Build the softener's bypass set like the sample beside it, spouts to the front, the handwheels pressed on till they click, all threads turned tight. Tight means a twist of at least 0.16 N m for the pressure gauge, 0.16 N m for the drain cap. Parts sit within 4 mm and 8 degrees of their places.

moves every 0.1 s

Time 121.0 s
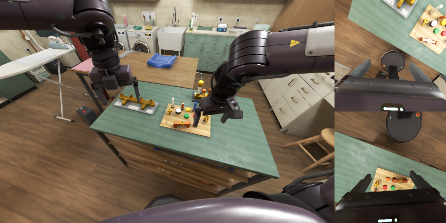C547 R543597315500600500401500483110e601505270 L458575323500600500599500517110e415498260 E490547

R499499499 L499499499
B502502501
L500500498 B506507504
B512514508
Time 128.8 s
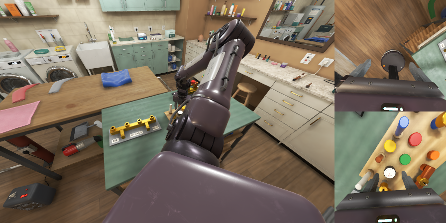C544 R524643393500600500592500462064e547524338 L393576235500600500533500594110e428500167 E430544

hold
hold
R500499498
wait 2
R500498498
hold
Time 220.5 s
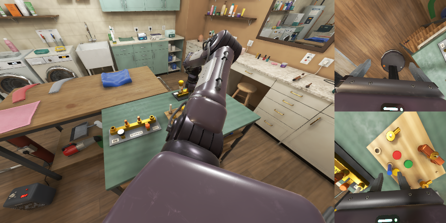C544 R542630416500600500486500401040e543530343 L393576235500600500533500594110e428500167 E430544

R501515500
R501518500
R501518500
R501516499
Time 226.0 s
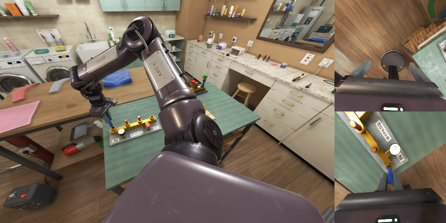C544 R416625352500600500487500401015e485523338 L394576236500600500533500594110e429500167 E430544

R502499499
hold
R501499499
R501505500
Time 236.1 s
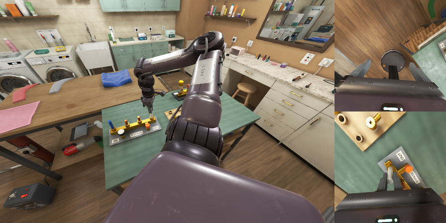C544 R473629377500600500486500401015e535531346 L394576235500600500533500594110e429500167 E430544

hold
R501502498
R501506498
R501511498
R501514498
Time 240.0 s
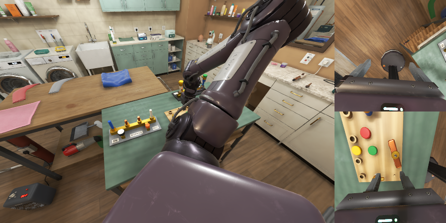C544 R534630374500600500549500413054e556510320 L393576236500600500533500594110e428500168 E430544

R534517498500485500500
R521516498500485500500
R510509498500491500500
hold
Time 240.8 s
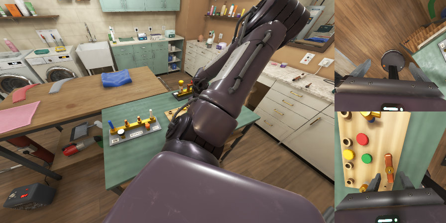C544 R545638374500600500565500424054e556512323 L393576236500600500533500594110e428500168 E430544

R501518501
R501517500
R500517499500500500500
R500516498
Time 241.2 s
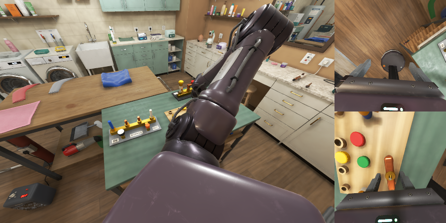C544 R545646374500600500565500424054e556517327 L393576236500600500533500594110e428500167 E430544

R500514499
R500513499
R501507499
R501501499
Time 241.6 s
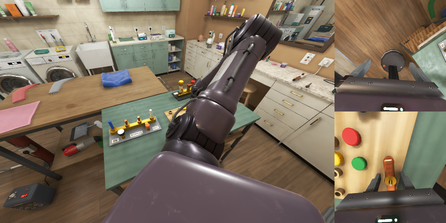C544 R544652375500600500565500424054e556521330 L393576235500600500533500594110e428500167 E430544

hold
R501499498500500500460
R501499499500500500460
R501499499500500500460
hold
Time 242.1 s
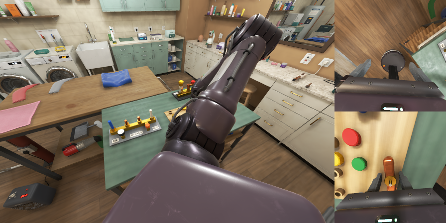C544 R545652375500600500565500424040e556521330 L393576235500600500533500594110e428500167 E430544

R500499499500500500460
hold
hold
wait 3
R500490498
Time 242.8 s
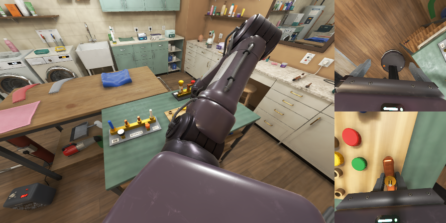C544 R544652375500600500565500424029e556521330 L393576235500600500533500594110e428500167 E430544

R497480496
R485473490500502500500
R472472482500504500500
R462476478500504500500
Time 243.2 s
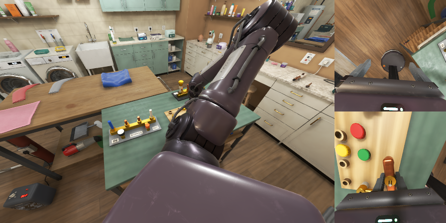C544 R539643372500600500563500422029e556514324 L393576235500600500533500594110e428500167 E430544

R457482478500504500500
R454487479500504500500
R453489481500504500500
R451490484500504501500
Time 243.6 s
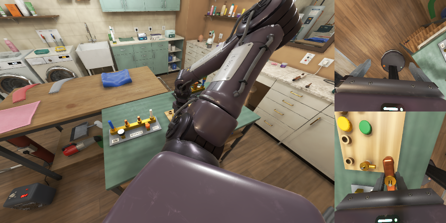C544 R518636362501600500557500418029e556513324 L393576236500600500533500594110e428500168 E430544

R450489486500504501500
R450489488500504500500
R450490491500503500500
R449490494500504500500
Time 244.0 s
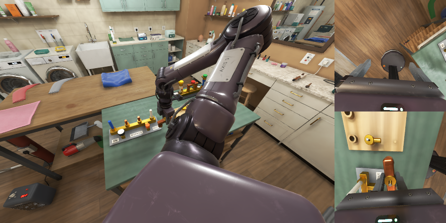C544 R495631357500600501553500415029e551518332 L393576236500600500533500594110e428500168 E430544

R449489497500504500500
R450489501500504501500
R452490503500503501500
R460492503500503500500
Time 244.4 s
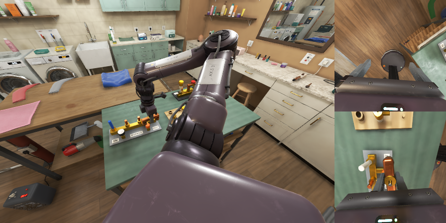C544 R473627357500600500547500412029e541532345 L393576236500600500533500594110e429500167 E430544

R470493504500503500500e476524516
R475493505500502501500e475500507
R473493505501502501500e469481502
R465494507501503501500e458471498
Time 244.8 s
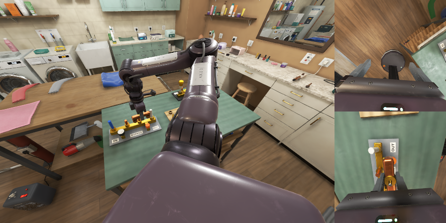C544 R462625359501600500544499410029e530534349 L394576235500600500533500594110e429500167 E430544

R460497509500503501500e451474496
R466503507500503501500
R477507506500503501500
R490505503
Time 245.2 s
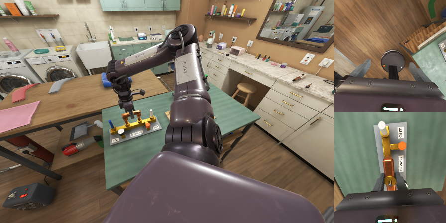C544 R447626363501600500539500408029e513527348 L394576235500600500533500594110e429500167 E430544

R498500500
hold
hold
R502505499500501500500
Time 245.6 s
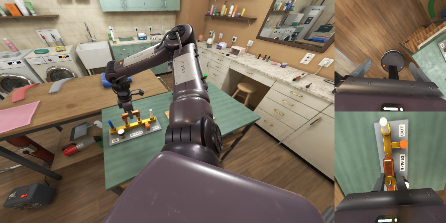C544 R444627364500600500539500408029e512527348 L394576235500600500533500594110e429500167 E430544

R502510501
R502510501500501500500
R501506499
R502502498
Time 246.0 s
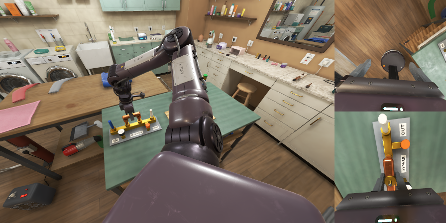C544 R445632365500600499537500407029e511529348 L394576235500600500533500594110e429500167 E430544

R501499498501500500500
hold
hold
R501502499
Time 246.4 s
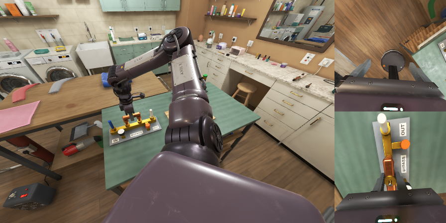C544 R445632365500600500537500407029e511529348 L394576235500600500533500594110e429500167 E430544

R501506499
R501507499
R501506499500500500521
R501503498
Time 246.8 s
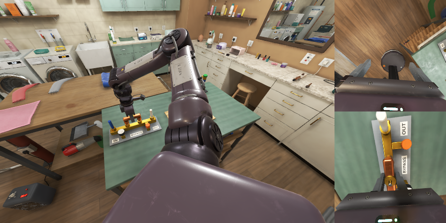C544 R445635365500600500537500407029e510530349 L394576235500600500533500594110e429500167 E430544

hold
hold
hold
hold
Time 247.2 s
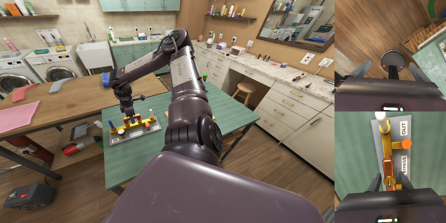C544 R445636365500600500537500407051e510530349 L394576236500600500533500594110e429500167 E430544

R501499499
hold
hold
R501489499
R501479499
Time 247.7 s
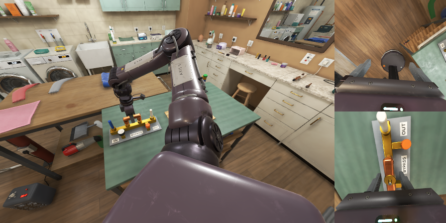C544 R445633365500600500537500407050e510529348 L394576235500600500533500594110e429500167 E430544

R501471498
R502468499
R509467501
R519471505500499500504
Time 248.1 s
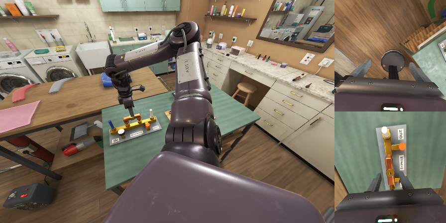C544 R447621365500600500537500407050e515525347 L394576235500600500533500594110e429500167 E430544

R533481511500493500500e525493495
R544492515500486499500e531493494
R549499516500482500500e532496493
R549503515500482500500e531496491
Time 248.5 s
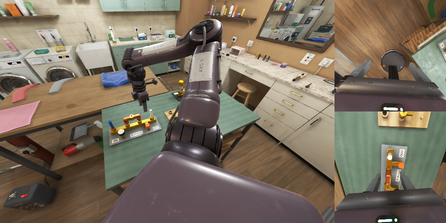C544 R464617371500600500554500416054e530524344 L394576236500600500533500594110e429500167 E430544

R549504515501483500500e527495489
R549505515501483499500e522490487
R549506515500482499500
R549506515500482499500
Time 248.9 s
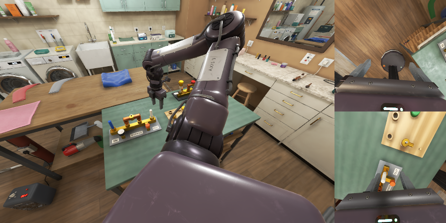C544 R487620380500600500577500436054e541520338 L393576235500600500533500594110e429500167 E430544

R549506516501483500500
R549506516501483500500
R549506516500482500500
R549506516500482500500
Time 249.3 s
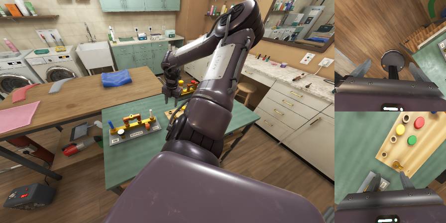C544 R509623388500600500591500459054e546515333 L393576235500600500533500594110e428500167 E430544

R548506515500483500500
R548505515501483500500
R549505516501482500500
R549505516500482500500
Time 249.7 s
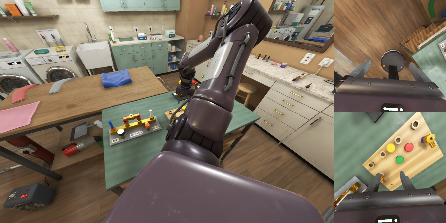C544 R530626395499600500599501485054e547514331 L393576235500600500533500594110e428500167 E430544

R548506515500483499500
R548507516501483500500
R548507516501482500500
R547507515500482500500
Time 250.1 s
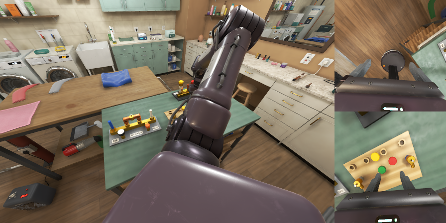C544 R551629403500600500599500512054e546517334 L393576235500600500533500594110e428500167 E430544

R546510514500483500500
R542512513501483500500
R531514510501483500500
R520513506501484499500
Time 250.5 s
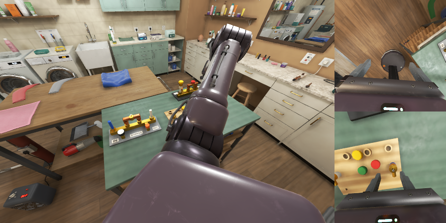C544 R566634408499600500594501534054e546525339 L393576235500600500533500594110e428500167 E430544

R509508501501490499500
R503502499500497500500
hold
hold
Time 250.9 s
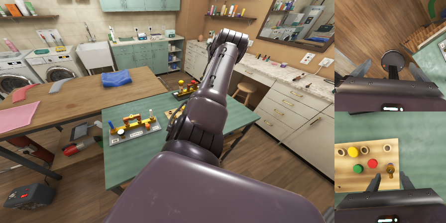C544 R569637409500600499590500543054e546528340 L393576235500600500533500594110e428500167 E430544

R500507500
R500515501
R500518501
R500516500
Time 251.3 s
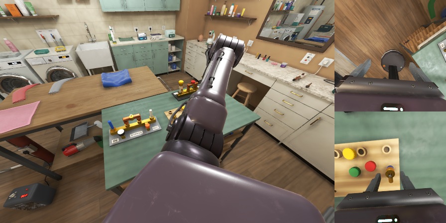C544 R569642410500600500590500543054e546532342 L393576235500600500533500594110e428500167 E430544

R500516498
R501515498
R500514499
R500512499
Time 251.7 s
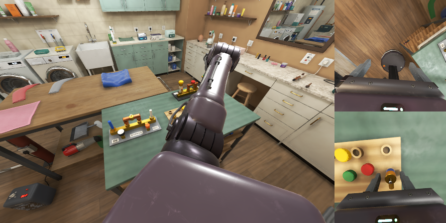C544 R568650410500600500590500543054e546537344 L393576235500600500533500594110e428500167 E430544

R501507499
hold
R500499498
R500499498501500500460
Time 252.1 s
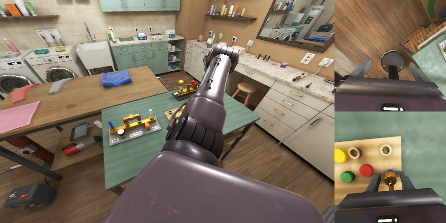C544 R569652409500600500591500543054e546538344 L393576235500600500533500594110e428500167 E430544

R500499499501500500460
R501499499500500500460
hold
hold
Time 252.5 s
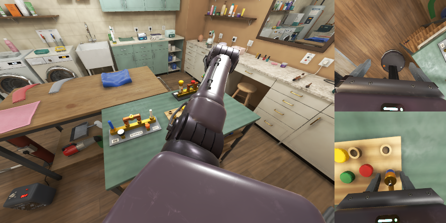C544 R569652409500600500591500543054e546538344 L393576235500600500533500594110e428500167 E430544

hold
hold
R500499499500500500460
R500499499500500500469
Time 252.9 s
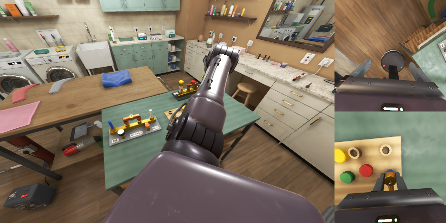C544 R568652410500600500591500543029e546538344 L393576235500600500533500594110e428500167 E430544

hold
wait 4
R501488498
R499478497
R489471490
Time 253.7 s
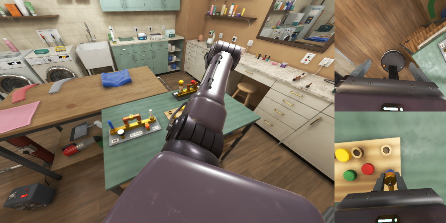C544 R568647409500600500591500543029e546535343 L393576235500600500533500594110e428500167 E430544

R477469481
R467473474
R460481470
R457487470
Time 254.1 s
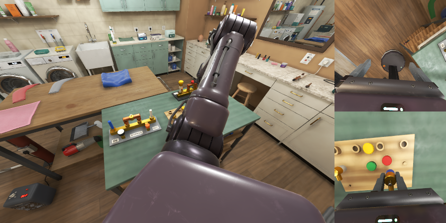C544 R554637399500600500590500543029e545518336 L393576235500600500533500594110e428500167 E430544

R456490471500501501500
R455492471
R455491472
R455491473
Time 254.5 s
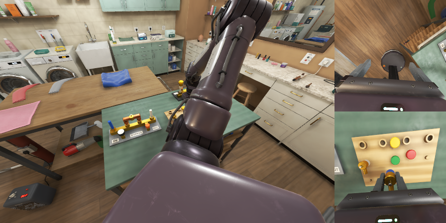C544 R534633387500600501591500542029e543510329 L393576235500600500533500594110e428500167 E430544

R453491474
R452491475499501500500
R453491476
R452492477
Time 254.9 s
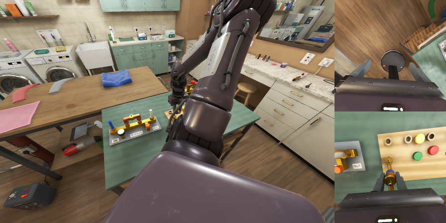C544 R513629376500600500591500541029e541506327 L393576235500600500533500594110e428500167 E430544

R452491478
R451491479
R451491480
R450491481500501500500
